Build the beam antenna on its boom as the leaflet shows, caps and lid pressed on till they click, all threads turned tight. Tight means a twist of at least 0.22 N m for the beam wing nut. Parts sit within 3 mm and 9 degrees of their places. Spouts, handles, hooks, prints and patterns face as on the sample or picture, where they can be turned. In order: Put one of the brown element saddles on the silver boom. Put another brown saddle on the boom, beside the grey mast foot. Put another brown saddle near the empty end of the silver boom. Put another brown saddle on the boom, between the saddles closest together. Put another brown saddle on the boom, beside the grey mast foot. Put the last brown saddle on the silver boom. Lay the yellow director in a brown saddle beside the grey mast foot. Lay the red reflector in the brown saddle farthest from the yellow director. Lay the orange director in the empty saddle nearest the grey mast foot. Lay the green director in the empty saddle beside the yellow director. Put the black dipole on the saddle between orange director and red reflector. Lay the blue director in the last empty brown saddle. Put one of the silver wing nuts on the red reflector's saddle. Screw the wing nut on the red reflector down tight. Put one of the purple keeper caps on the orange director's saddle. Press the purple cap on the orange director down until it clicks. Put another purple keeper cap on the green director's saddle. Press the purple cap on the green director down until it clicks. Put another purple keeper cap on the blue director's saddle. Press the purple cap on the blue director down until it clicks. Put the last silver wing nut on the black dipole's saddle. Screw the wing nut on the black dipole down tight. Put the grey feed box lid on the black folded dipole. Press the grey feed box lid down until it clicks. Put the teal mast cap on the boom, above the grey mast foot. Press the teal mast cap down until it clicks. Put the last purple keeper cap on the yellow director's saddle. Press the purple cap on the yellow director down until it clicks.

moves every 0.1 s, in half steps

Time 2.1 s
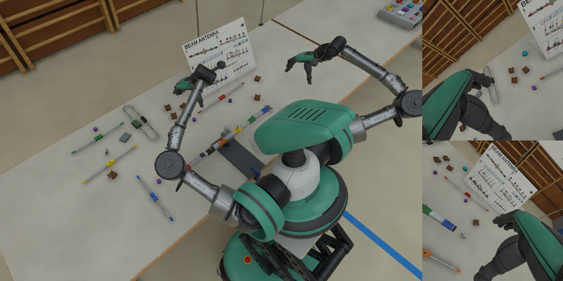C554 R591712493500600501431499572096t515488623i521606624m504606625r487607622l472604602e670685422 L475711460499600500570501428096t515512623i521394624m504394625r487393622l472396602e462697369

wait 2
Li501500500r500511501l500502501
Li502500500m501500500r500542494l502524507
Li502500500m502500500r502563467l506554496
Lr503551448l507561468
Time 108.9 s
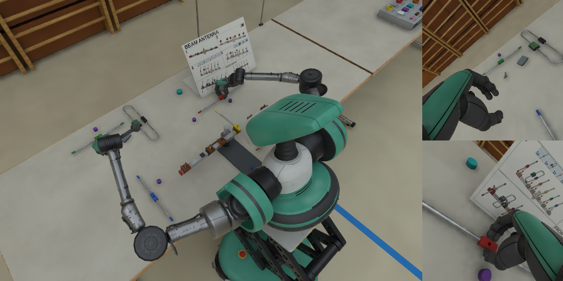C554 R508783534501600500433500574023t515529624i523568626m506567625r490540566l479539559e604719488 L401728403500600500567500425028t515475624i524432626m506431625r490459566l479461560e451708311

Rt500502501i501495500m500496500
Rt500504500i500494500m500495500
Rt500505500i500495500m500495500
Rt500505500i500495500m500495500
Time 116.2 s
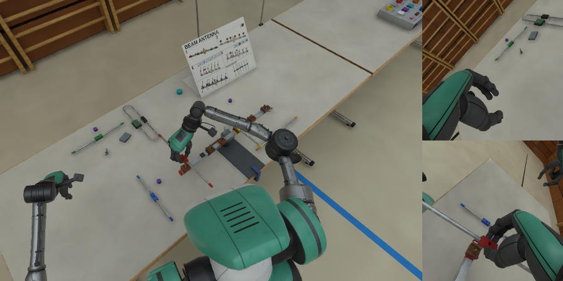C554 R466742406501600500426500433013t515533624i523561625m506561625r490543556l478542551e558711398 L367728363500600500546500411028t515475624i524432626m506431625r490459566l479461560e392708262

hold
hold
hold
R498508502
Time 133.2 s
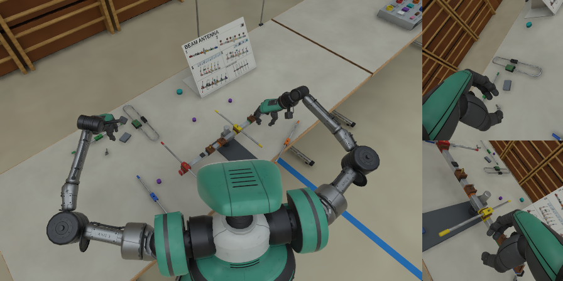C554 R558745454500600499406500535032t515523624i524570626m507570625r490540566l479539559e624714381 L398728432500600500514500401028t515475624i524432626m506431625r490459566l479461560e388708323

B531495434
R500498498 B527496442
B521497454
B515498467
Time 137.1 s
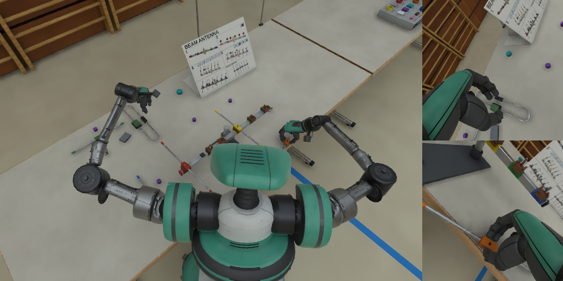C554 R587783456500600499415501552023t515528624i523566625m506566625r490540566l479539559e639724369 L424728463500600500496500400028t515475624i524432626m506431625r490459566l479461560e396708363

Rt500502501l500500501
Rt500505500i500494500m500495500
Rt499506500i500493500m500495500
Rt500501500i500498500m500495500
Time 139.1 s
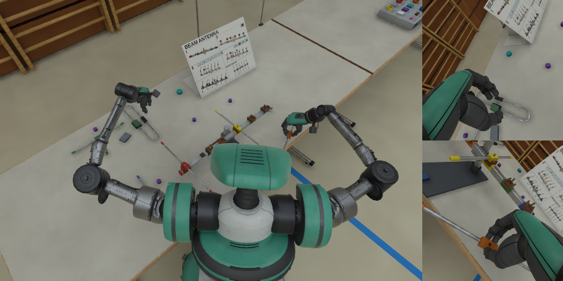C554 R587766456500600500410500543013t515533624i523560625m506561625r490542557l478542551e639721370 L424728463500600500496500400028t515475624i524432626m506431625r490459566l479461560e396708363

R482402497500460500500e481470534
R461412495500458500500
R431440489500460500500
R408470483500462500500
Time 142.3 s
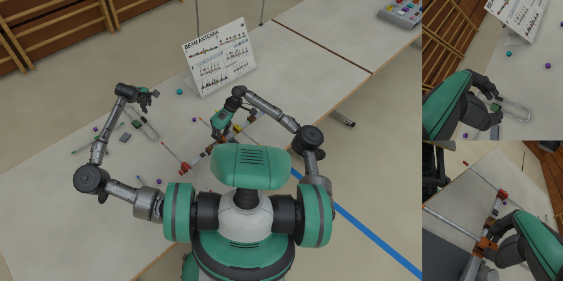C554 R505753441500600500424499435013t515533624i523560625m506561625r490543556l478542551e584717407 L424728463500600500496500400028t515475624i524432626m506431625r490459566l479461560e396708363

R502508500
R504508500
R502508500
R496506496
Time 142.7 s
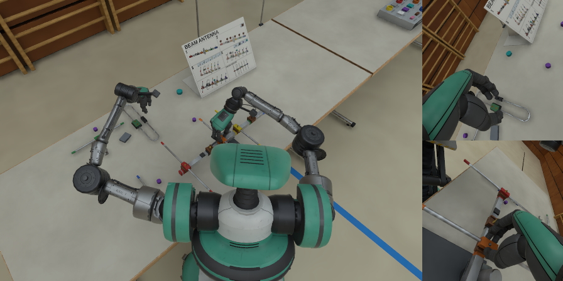C554 R506755441500600500424499435012t515533624i523560626m506561625r490543556l478542551e585717406 L424728463500600500496500400028t515475624i524432626m506431625r490459566l479461560e396708363

R494504494
R500502500
R508502505
R506500504
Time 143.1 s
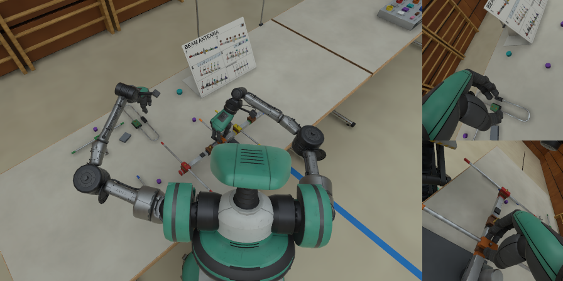C554 R506756441500600499424499435012t515533624i523560625m506560625r490543556l478542551e585718407 L424728463500600500496500400028t515475624i524432626m506431625r490459566l479461560e396708363

R500500500t502515496i499492498m500493497
R498502498t501505499i500497499m500497499
Rt500499500i500500499m499500500
Rt500499500i500501500m500501500
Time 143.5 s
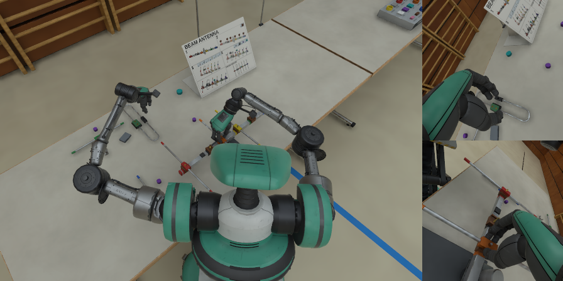C554 R505756441500600500424499435015t515531624i524561625m506561625r490543556l478542551e585718407 L424728463500600500496500400028t515475624i524432626m506431625r490459566l479461560e396708363

Rt500498500i500502500m500502500
Rt500498500i500502500m500503500
Rt500495500i500507500m500506500r500499501l500499501
Ri500506500m500506500r500497503l501497503
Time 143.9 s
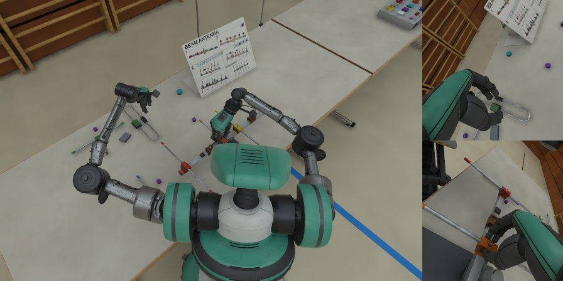C554 R505756441500600500424499435021t515528624i524564625m506564625r490542556l478542551e585718407 L424728463500600500496500400028t515475624i524432626m506431625r490459566l479461560e396708363

Rt500497500r500498506l500499504
Rl500499503
Rr500500503l500500505
Rr500500502
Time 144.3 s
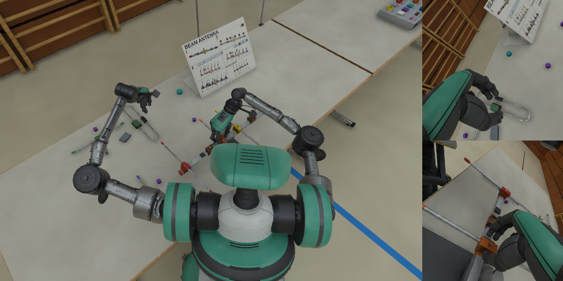C554 R505756441500600500424500435028t515525624i524568625m506569625r490540562l478539555e585718407 L424728463500600500496500400028t515475624i524432626m506431625r490459566l479461560e396708363

Rr500500502l501500504
Rr500500502
Rr500500502
Rr500500502
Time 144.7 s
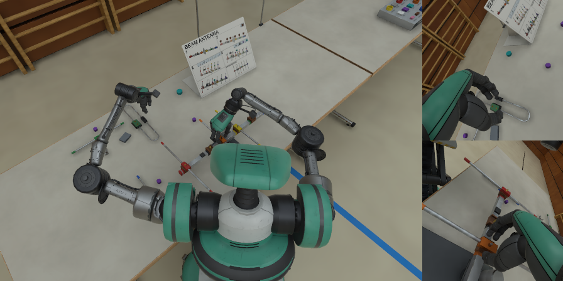C554 R505756441500600500424500435028t515525624i524568625m506569625r490540564l479539559e585718407 L424728463500600500496500400028t515475624i524432626m506431625r490459566l479461560e396708363

R502496500 L498500500t500502500i500498499m500498500
R502486500 L490504499500496500500
R502472500500502500500 L476512500500492500500i500498500
R514458501500508500500 L454524500500486500500
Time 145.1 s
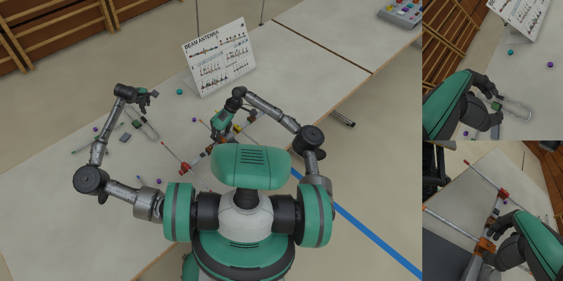C554 R506753441500600500423499436028t515525624i524568625m506569625r490540566l479539559e585717407 L422729463500600500499500400032t515476624i524430625m506430625r490459566l479461560e396709362

R532452502500518498500 L432534501500480500500
R559462506500532498500e571482485 L416542502500474500500
R581476508500544500500e598488472 L408546503500472500500
R597482509498550500500e609494462 L404548501500470500500
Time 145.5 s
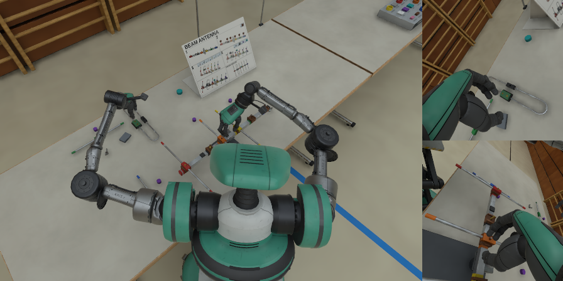C554 R517746442500600500411500454028t515525624i524568625m506569625r490540566l479539559e599713403 L404738464501600500516500401032t515477624i524429625m506429625r490459566l479461560e394711358

R603482508498554500500e607496452 L404548501500470502500
R603484510500556500500e600496444 L402548502500470502500
R601482510500556500500e590492439 L402546503502470500500
R603484508498556498500e579492436 L404550501500470500500
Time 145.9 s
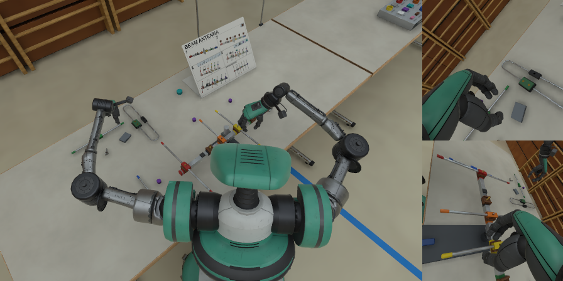C554 R539742445500600500400500494028t515525624i524568625m506569625r490540566l479539559e621712392 L384748464501600500538500407032t515477624i524429625m506429625r490459566l479461560e394713357

R603482510498556498500e571492432 L404548503500470502500
R603484510500556498500e563492431 L404548503500470502500
R601484510500556500500e557494429 L406546503500472502500
R601482510500556500500 L414544503500474502500
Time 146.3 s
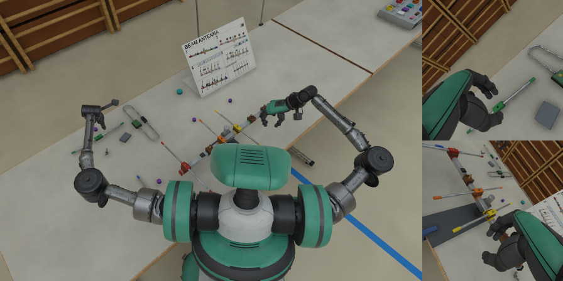C554 R562738447499600500407500535028t515525624i524568625m506569625r490540566l479539559e635711377 L363759465501600500557499418032t515477624i524429625m506429625r490459566l479461560e395713361

R603484510500556498500 L428542502502478502500
R603482512500554498500 L456538501502486502500
R601482510500554498500 L482530501
R601482510500556498500 L496516502500498500500
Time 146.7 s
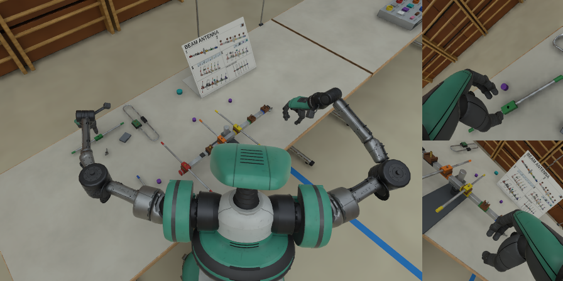C554 R584735449500600500429500570028t515525624i524568625m506569625r490540566l479539559e642710364 L352767465500600500566500424032t515477624i524429625m506429625r490459566l479461560e397715366

R603484510500556498500
R603484510500556500500 L502500500
R601484510500556500500
R601482510500556498500
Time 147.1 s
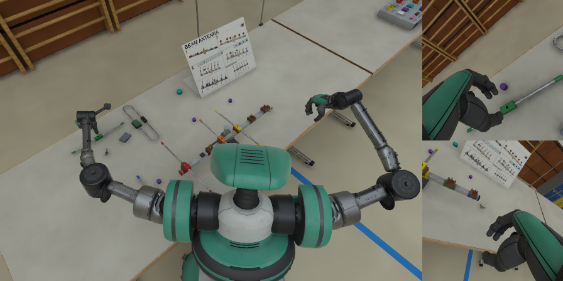C554 R606731452499600500464500593028t515525624i524568625m506569625r490540566l479539559e645711355 L353768465501600500566500425032t515477624i524429625m506429625r490459566l479461560e397715366

R597482511500552498500e507492481
R583486510500544498500
R567488507500536498500
R544492505500526498500
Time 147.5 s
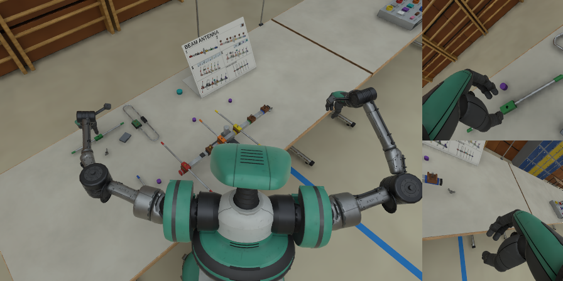C554 R624728454500600500497500600028t515525624i524568625m506569625r490540566l479539559e646710353 L352768465500600500566500425032t515477624i524429625m506429625r490459566l479461560e397715366

R526494502500516500500
R512498501
hold
R500500500500500498500
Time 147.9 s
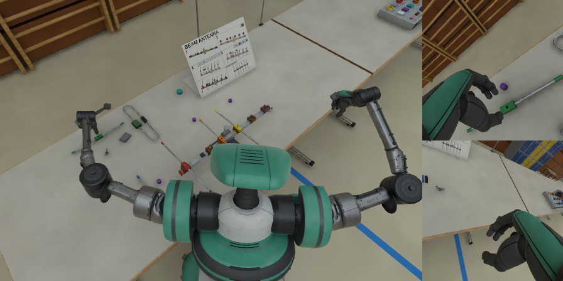C554 R628728454499600500505500600028t515525624i524568625m506569625r490540566l479539559e646710352 L352768465500600500566500425032t515477624i524429625m506429625r490459566l479461560e397715366

hold
hold
hold
hold
L498508500
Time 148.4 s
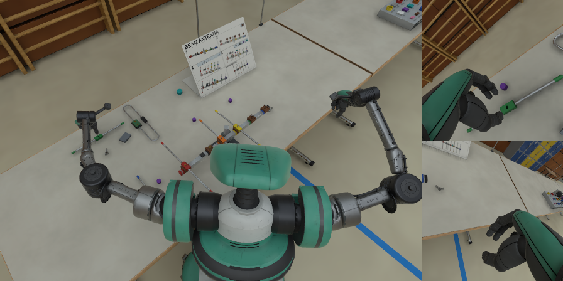C554 R628728454500600500505500600028t515525624i524568625m506569625r490540566l479539559e646709353 L352768465500600500566500425032t515477624i524429625m506429625r490459566l479461560e397715366

L498520500
L496536500
L494548502
L496548500
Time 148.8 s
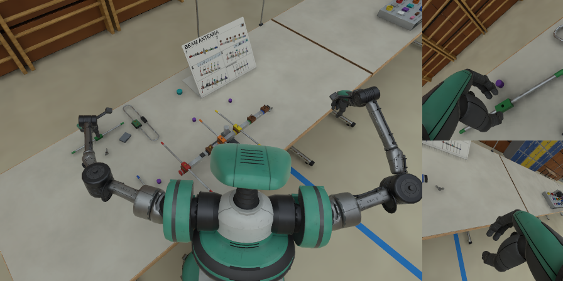C554 R628728454500600500505500600028t515525624i524568625m506569625r490540566l479539559e646709353 L352777466501600500566500425032t515477624i524429625m506429625r490459566l479461560e397717367

L498540500t500497500i500503500m500502500
L500528500i500502500m500501500r500500499l500500499
L500520500t501490498i500505499m500504499r500500498l500499498
L500510498t500499500i500501500m500500501r500501500l500499500
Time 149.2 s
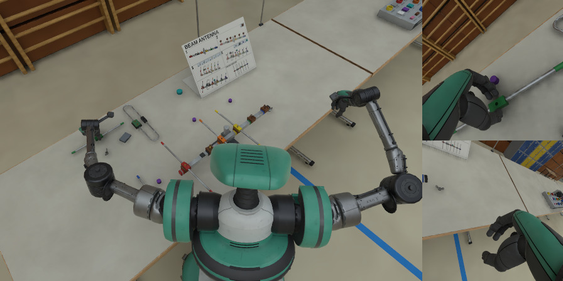C554 R628728454500600500505500600028t515525624i524568625m506569625r490540566l479539559e646709353 L352783466501600500566500425023t515471624i524433625m506432625r490460565l479461559e398719369

Lt501494498i500504499m500503499r500500499l500500499
L500500500t500504501i500499501m500500501r500500501l500500501
Lt500501501i500502500m500502500
Lt500500501i500504500m500504500
Lt500496500i500505500m500505500
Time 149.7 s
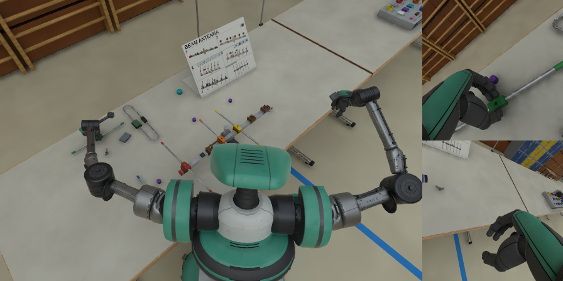C554 R628728454500600500505500600028t515525624i524568625m506569625r490540566l479539559e646709353 L352783466501600500566500425020t515471624i524437625m506435625r490460566l479461560e398719369

Lt500495500i500504500m500505500
Li500504500m500504500
Lt500501500i500501500m500505500
Lt500496498i499502499m500502499
